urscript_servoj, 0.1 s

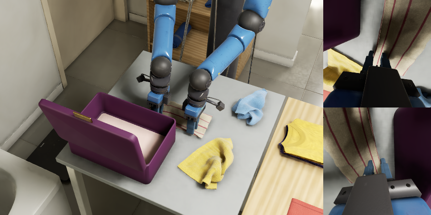R joints -26 21 60 -4 -71 -66, 541 -5 23, 17 1 -98, 98 6 17, 24. L joints -10 11 74 -2 -75 -76, 532 144 23, 17 1 -98, -98 -5 -17, 24. Torso joints 774. Base. Camera 1448 541 1225, -58 -34 -74, -50 87 0
servoj([-0.4585, 0.3645, 1.0391, -0.0719, -1.2443, -1.1514]) # right
rq_move(190) # right
servoj([-0.1756, 0.1942, 1.2838, -0.0403, -1.3069, -1.3339]) # left
rq_move(190) # left
set_torso([0.774])
set_base([0.000, 0.000, 0.0000])

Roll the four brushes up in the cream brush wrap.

servoj([-0.4602, 0.3584, 1.0489, -0.0783, -1.2366, -1.1480]) # right
servoj([-0.1754, 0.1962, 1.2812, -0.0412, -1.3021, -1.3339]) # left
set_base([0.000, 0.000, 0.0001])
